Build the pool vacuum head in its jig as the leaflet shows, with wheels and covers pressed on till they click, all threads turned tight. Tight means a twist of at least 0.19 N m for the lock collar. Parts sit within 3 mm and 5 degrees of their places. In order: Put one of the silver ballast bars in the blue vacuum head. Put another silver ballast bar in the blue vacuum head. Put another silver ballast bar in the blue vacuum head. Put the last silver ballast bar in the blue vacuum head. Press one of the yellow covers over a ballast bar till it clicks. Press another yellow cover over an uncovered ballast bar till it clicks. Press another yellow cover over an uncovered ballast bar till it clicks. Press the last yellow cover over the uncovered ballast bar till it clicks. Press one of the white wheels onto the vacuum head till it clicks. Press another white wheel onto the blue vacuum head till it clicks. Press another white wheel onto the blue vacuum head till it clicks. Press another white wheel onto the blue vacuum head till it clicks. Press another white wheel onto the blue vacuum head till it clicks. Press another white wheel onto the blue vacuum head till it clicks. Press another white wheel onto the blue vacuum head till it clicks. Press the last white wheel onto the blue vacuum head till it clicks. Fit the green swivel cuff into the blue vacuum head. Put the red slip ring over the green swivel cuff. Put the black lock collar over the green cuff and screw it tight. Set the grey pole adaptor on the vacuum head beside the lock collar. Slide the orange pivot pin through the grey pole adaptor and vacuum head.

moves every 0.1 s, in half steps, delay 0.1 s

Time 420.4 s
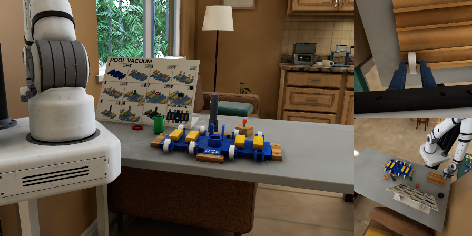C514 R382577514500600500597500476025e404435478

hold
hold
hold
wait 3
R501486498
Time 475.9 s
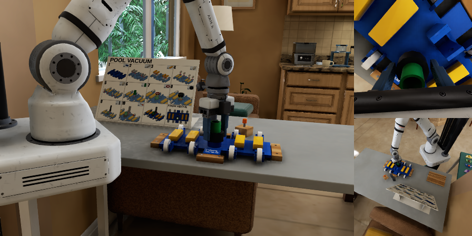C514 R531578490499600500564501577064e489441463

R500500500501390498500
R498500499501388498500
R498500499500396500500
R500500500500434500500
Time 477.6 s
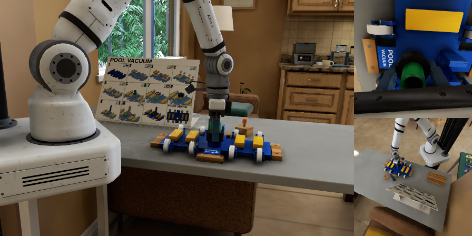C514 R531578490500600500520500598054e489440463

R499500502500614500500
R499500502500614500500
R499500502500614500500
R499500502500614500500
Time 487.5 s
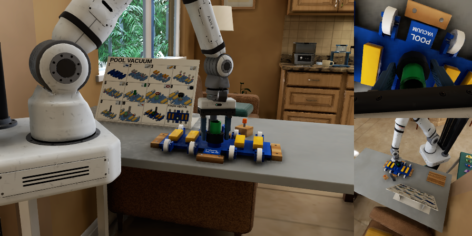C514 R531579490500600500401500486064e489441463

R499452502500498500500
R499428509500490500500
R501418522500478500487
R503434530500468500500
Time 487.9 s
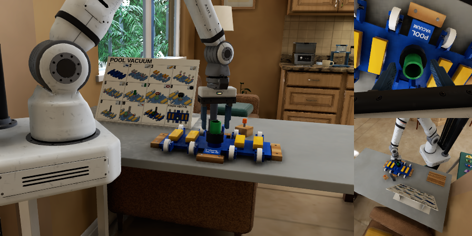C514 R531565492500600500402500478064e481434460

R501458533500464500500
R503474534500462500500
R502478536500460500500
R502480536500460500500
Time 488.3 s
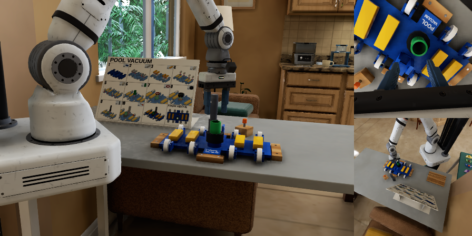C514 R532558499500600500411500455051e478433460

R502480536500462500500
R503480534499462502500
R503478534500462500500
R502480536500462500500
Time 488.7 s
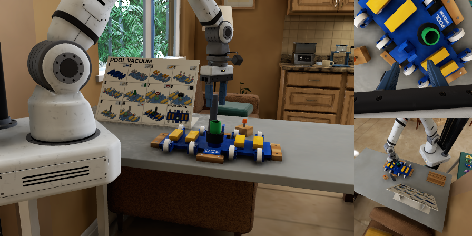C514 R532554506500600499427500431051e477433463

R502478536500460500500
R505480535500460500500
R503480534500462500500
R502480536500462500500
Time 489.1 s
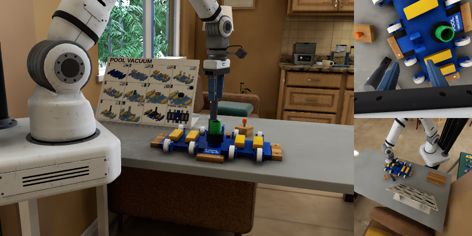C514 R533550514500600500450500413051e477434465

R502478536502462501500
R502480536502462501500
R505482535500462500500
R504482537500460500500
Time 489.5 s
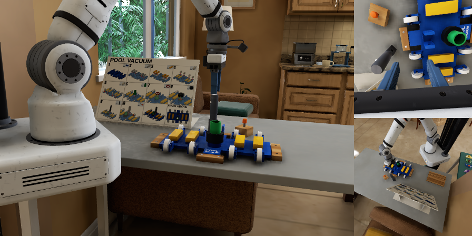C514 R533545522500600500480500402051e476436469

R503484539500460500500
R501490538500462500500
R503496539500462500500
R504500540500462500500
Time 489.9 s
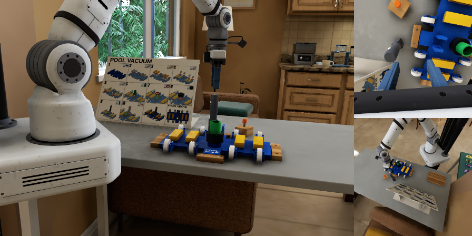C514 R534543529500600500505500400051e477437471

R503502541500462500500
R502506540500462500500
R503508539501464498500
R503516527500472500500
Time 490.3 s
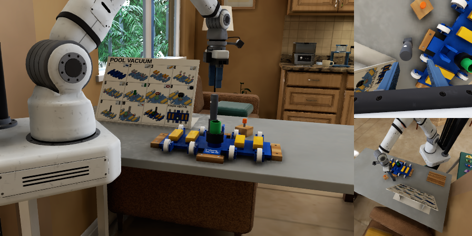C514 R535544539500600500536500407051e479442478

R503520515500484500500
R500514507502494501500
hold
hold
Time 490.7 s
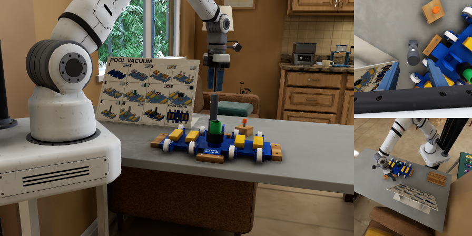C514 R535547542500600500543500410051e480444480

hold
R503510499500504500500
R503520499500506500489
R503536499500506500500
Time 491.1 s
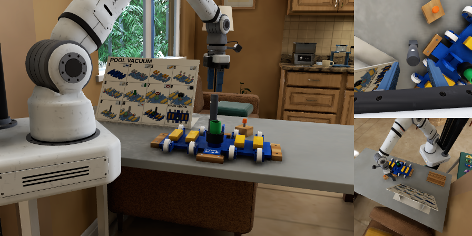C514 R535549541500600500541500409051e481445480

R503546499500506500500
R500546500
R500538500
R500526500
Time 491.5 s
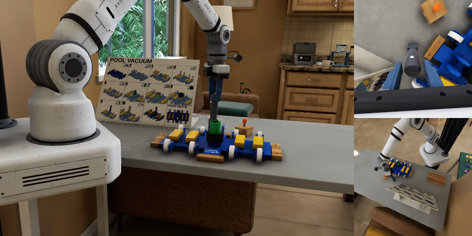C514 R535558541500600500539500408040e483449483

R500514500
R498506499
hold
R500500500
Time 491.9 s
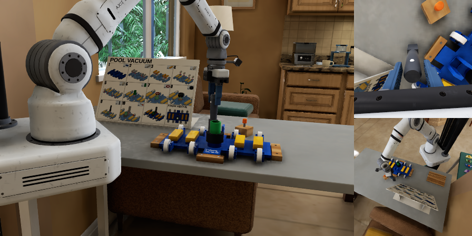C514 R535560541500600500539500408040e483450484

R500500500500500500477
hold
hold
hold
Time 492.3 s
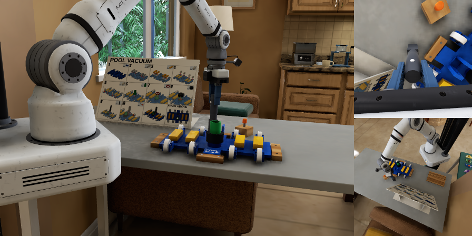C514 R535560541500600500539500408028e483450484

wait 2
R501488498500498500500
R500474496500496500500
R500458481500484500500
R499452467500472500500
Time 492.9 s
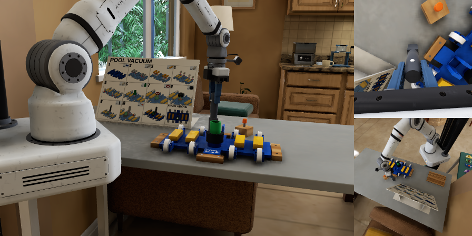C514 R535557541500600500541500409028e482447481

R499454458500466500500
R499462458498464499500
R500468456498464499500
R499470455500464500500
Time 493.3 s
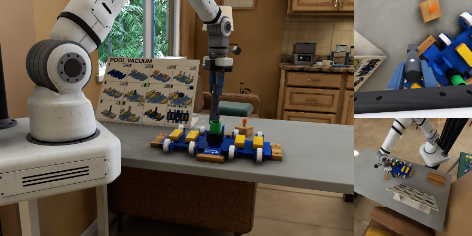C514 R535548532500600500563500422028e479440474

R500472453500464500500
R500472453500464500500
R500474453500464500500
R498474452500464500500
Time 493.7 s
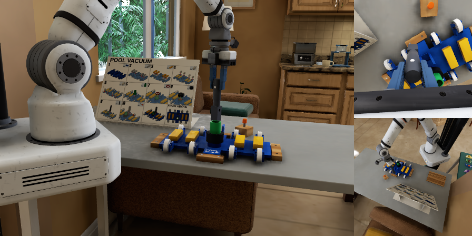C514 R535542522500600500581500442028e476434467

R499476451497464501500
R501480452497466501500
R501492452500466500500
R500504456500470500500
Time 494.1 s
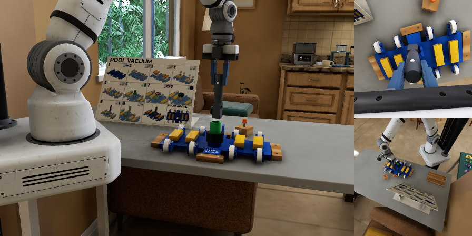C514 R535538512500600500594500465028e473430460

R498516471500482500500
R499520490
hold
R500502500
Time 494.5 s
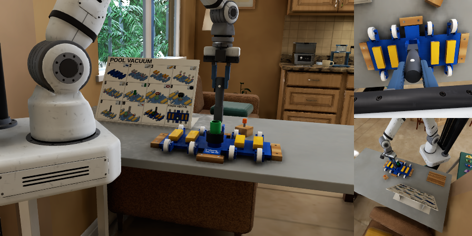C514 R535541507500600500597500476028e474430459

hold
R500500500500498500500
hold
hold
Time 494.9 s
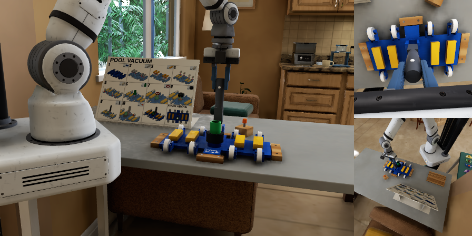C514 R535541507500600500597500477028e474430459

hold
R501502498
R501508498
R499510497
R498510499
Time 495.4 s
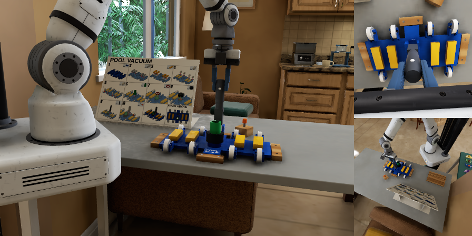C514 R535542507500600500597500477028e474431460

R498510499
R500514500
R502500501
R500500500
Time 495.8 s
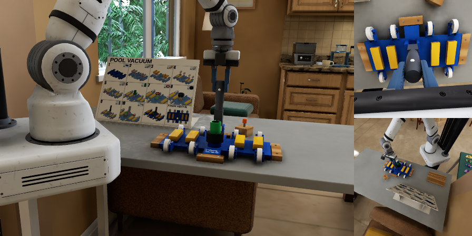C514 R535543507500600500597500477028e475431460

R500500500
hold
hold
hold
hold
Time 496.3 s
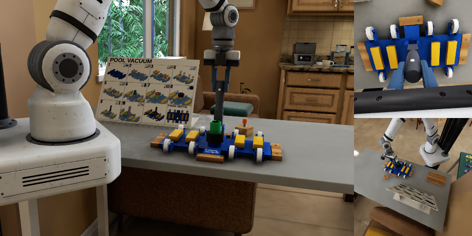C514 R535543507500600500597500477028e475431460

R498500499
R497502501
hold
R497502501
hold
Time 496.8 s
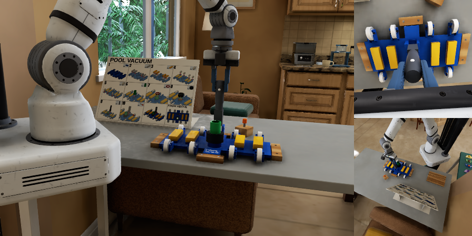C514 R535543507500600500597500476028e474431460

hold
R500504500
R500506500
R503510499
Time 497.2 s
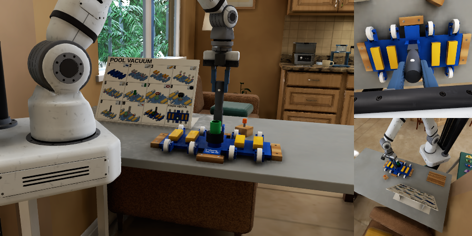C514 R535544507500600500597500477028e475431460

R502510501
R500510500
R498510499
R498510499
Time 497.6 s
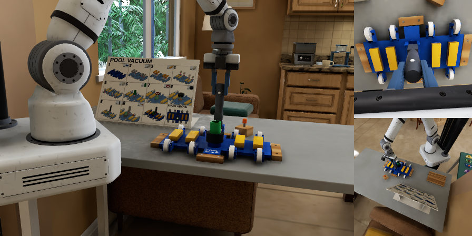C514 R535546507500600500597500477028e476432461

R500510500
R500510500
R500510500
R500510500
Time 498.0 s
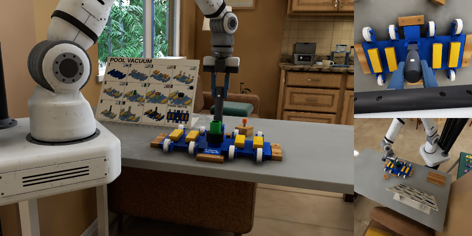C514 R535548507500600500597500477028e477433462

R500510500
R500510500
R500510500
R500510500
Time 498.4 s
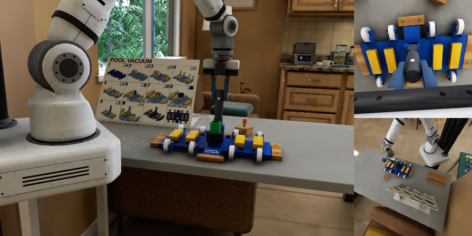C514 R535551507500600500597500477028e478434462

R500510500
R498510499
R498510499
R500510500
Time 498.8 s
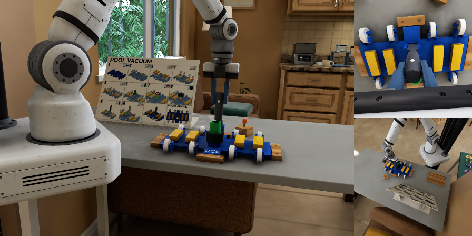C514 R535553507500600500597500477028e479434463

R500510500
R500510500
R500510500
hold
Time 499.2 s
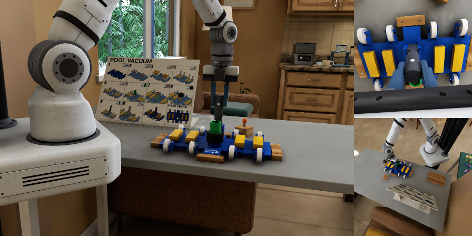C514 R535555507500600500597500477028e480435464

hold
R498502499500500500510
hold
hold
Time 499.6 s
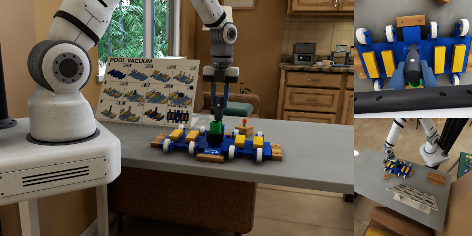C514 R535556507500600500597500477028e480435464

hold
hold
hold
R500478500
R502454501498500499500
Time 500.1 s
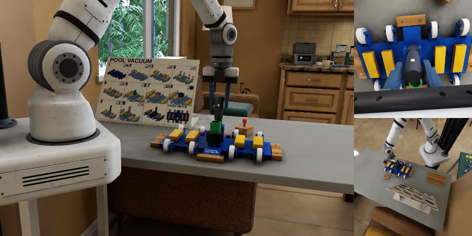C514 R535556507499600500597501477038e480435464

R509434508493494500500
R518430517486486504497
R528450531479480504500
R534478536475476504500
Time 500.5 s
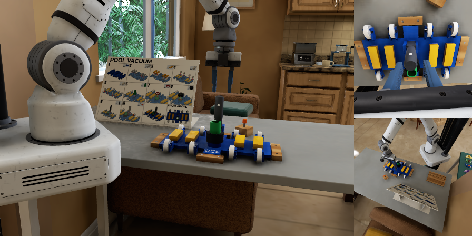C514 R539541510499600491599500485035e478435465

R538506538473474503500
R539522537472474500500
R536532533472474500500
R535538532473474498500
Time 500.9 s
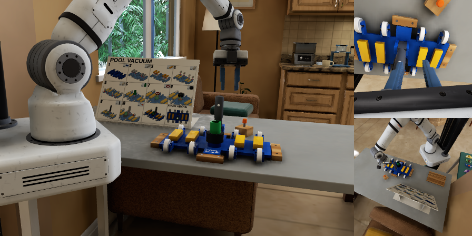C514 R546545518501596471600500504035e485447478

R535540532474474496500
R535540532473474495500
R535540532474474494500
R535540532475474492500
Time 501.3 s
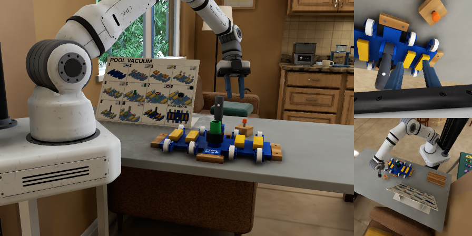C514 R553552524509589455598500521035e489458487

R535540532475474492500
R535540532476474490500
R536544533477474489500
R536542530477476489500
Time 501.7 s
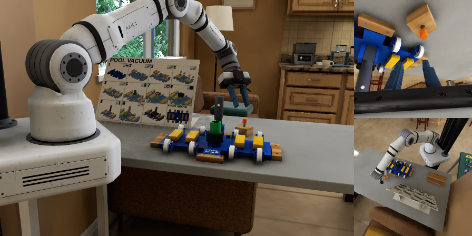C514 R560561531524578443592500539035e492474498

R524538523483482493500
R513530513491490495500
R505514503498496496500
R502504501
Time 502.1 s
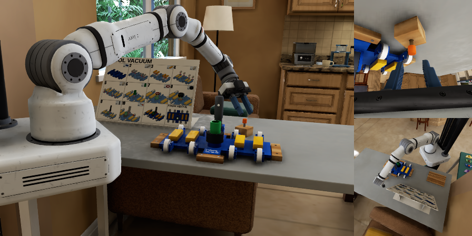C514 R565568535534571438587500549035e493489504

hold
hold
R498508499
R498518499500500500492
R498526499
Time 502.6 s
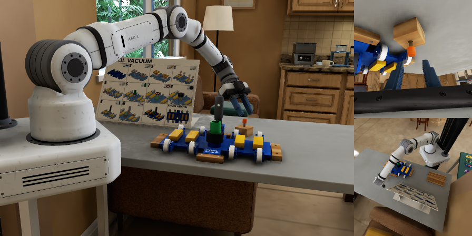C514 R565570535535571438587500549035e493490505

R500526500
R500522500
R500514500
hold
